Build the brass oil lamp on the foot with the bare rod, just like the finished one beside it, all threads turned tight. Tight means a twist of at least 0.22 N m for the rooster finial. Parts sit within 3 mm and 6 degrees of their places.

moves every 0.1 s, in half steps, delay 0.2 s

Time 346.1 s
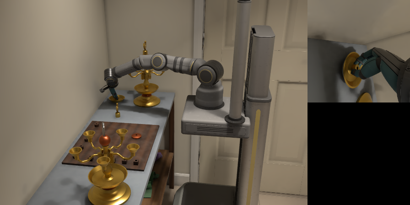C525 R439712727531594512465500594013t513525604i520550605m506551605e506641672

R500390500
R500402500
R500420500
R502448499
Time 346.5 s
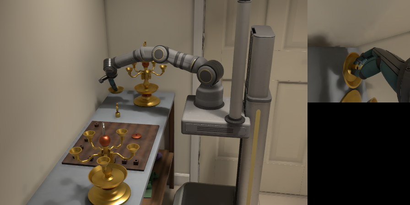C525 R439695727531594512465500594013t513525604i520550605m506551605e508629672

hold
hold
hold
hold
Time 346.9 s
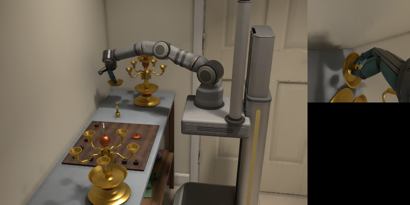C525 R439686727531594512465500594013t513525604i520550605m506551605e509627671

B500501500
B499506500
R500498500 B497517500
B494531500
B492544500
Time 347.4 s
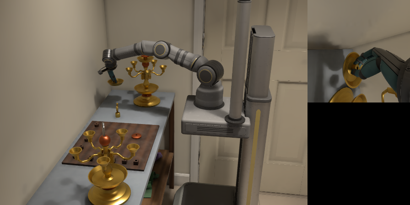C525 R439687726531594512465500594013t513525604i520550605m506551605e509627671

B490554500
B489561501
B488565501
B488568501
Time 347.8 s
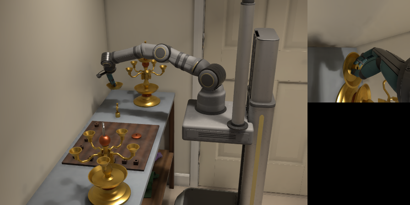C525 R439687707531594512465500594013t513525604i520550605m506551605e509627648

B488567500
B488564500
B489557500
Rm499487494 B491548500
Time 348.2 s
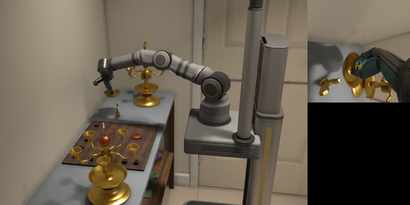C525 R439686679531594512465500594013t513525604i520550605m506551605e509627621

B493537500
B496525500
hold
hold
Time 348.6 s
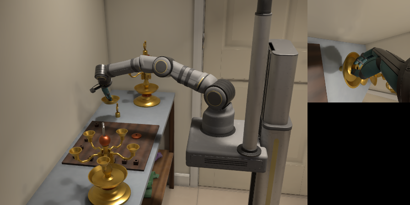C525 R439686660531594512465500594013t513525604i520550605m506551605e509627604

hold
hold
hold
hold
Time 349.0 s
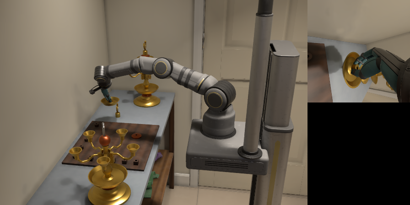C525 R439687660531594512465500594013t513525604i520550605m506551605e509627604

hold
R496486482500496500500
R493474461500494500500
R488456431500488500500
R485442408500484500500
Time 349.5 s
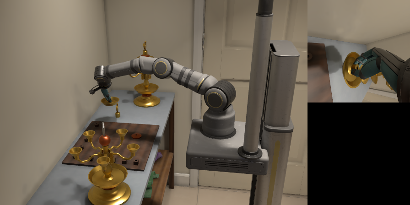C525 R438686658531594512464500593013t513525604i520550605m506551605e509625603

R485432388500478500500
R486428377500476500500t501520493m498486493
R492428370500472500500
R497428367500470500500
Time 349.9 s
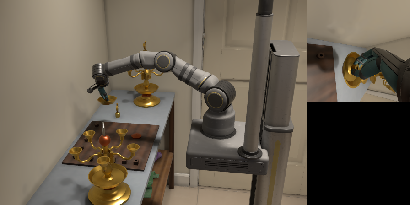C525 R436677645530594515456500590013t513525604i520550605m506551605e512614597

R505432366500468500500e542430461
R511434365500466500500
R518438365499464498500
R522440365499462498500
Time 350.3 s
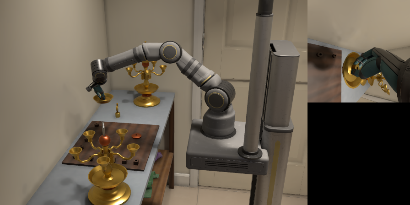C525 R435668627527594519444499583013t513525604i520550605m504550605e516605592

R528444364499460498500
R534446366497458499500
R537448364500456500500
R540448365498456501500t500521493
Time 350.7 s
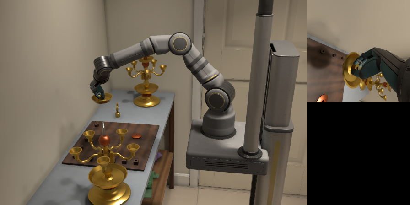C525 R438659606523594524429499570013t513525604i520550605m504550605e524595586

R539450364500458500500
R537450364499458498500
R535450363499458498500
R531448365499458498500
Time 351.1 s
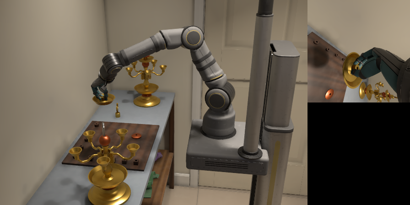C525 R444651585516594529414499551013t513524604i520550605m504550605e534588579

R529448366499460498500
R527446365500460500500
R526446363500462500500e508496483
R525448366500462500500
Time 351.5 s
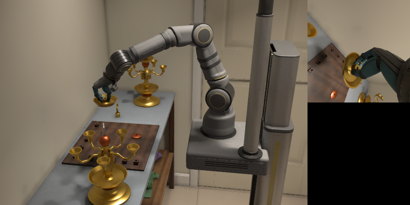C525 R449642561509594532404500528013t513524604i520549605m504550605e541584573

R522454369499466498500
R518464380499470498500t499521492i499493497
R514482399497478499500
R507498424498486501500
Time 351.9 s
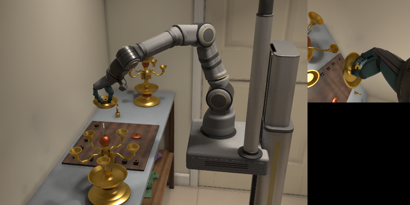C525 R453635540503594534400500509013t513524604i520549605m504550605e540584571

R504506456
hold
hold
hold
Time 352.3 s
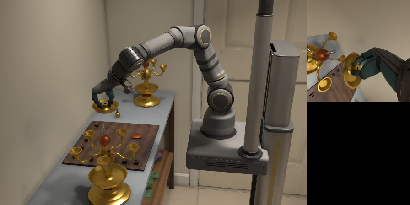C525 R454634528500594533400500501013t512524604i520549605m504551605e537586569

R498498501
hold
hold
hold
hold
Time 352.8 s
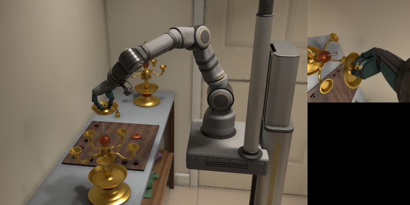C525 R454634527500594533400500501013t512524604i520549605m504551605e537586569

hold
hold
R500498504
Rt501521492m500486492
hold
R500498504
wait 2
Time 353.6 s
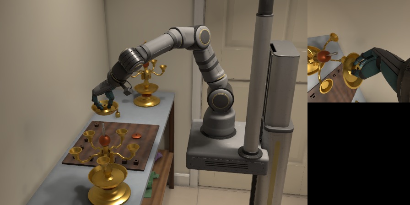C525 R454634528500594533400500501012t513525604i520549604m502550605e537586569

Rt499520493i498494498m502485492
R500498500
R502500484497500499500
R500502465496500500500
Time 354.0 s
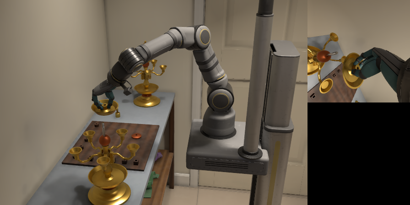C525 R454634528500594533400500501011t513525604i519548604m501550605e537586569

R500506441493500499500
R499508426491500500500
R500506428491500500500
R499506439491500500500
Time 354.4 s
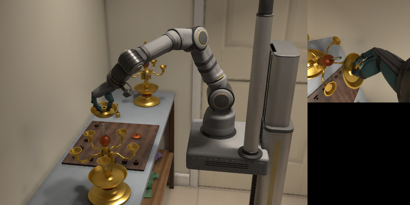C525 R454635522500595531400500501011t513525604i519548604m501550605e535587568

R501502462t498520493
hold
hold
R500498500t497520492
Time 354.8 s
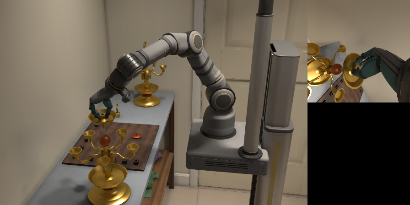C525 R454636512501596527400501501011t513525604i519548604m501550605e529590563

hold
hold
hold
R501498502496500500500
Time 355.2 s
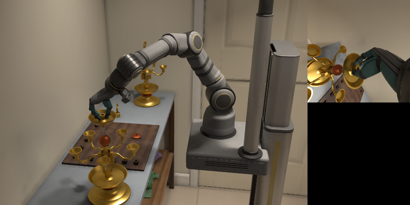C525 R454636512501596527400500501011t511525604i519548604m500550605e529590563

R501500502492500497500
R501502502
R499504503495500498500
R499506503
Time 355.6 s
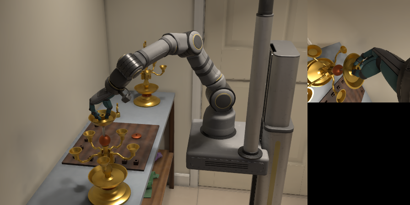C525 R454637512502597524400501501011t511525604i519548604m500550605e529590564

R499508503
R501510502
R501512502
R501512502
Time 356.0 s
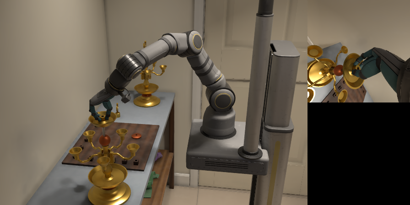C525 R454638512502597523400502501011t511525604i519548604m500550605e529590564

R501514502
R499514503t497520492
R499514503
R499514503
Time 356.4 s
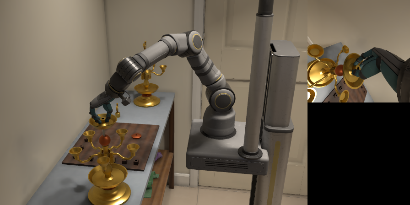C525 R454640512502597523400502501011t511525604i519548604m500550605e529590564

R501512502e494502507
R501512502
R501512502
hold
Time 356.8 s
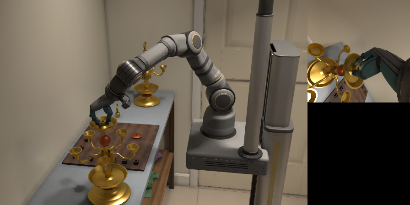C525 R454643512502597523400501501011t510525604i519547604m500550605e528591565

R499498503
hold
hold
hold
